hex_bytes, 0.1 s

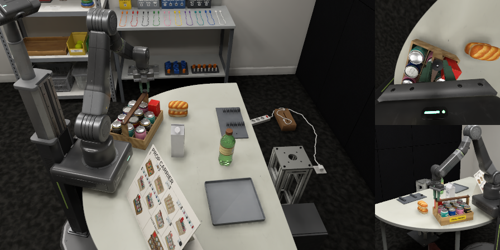R -225 994 1455, 0 100 1, 98 0 19, 26. Base. Camera 1184, 1 65 76, 100 -2 0

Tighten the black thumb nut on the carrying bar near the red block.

8008008007F87F7AA3D85800800800
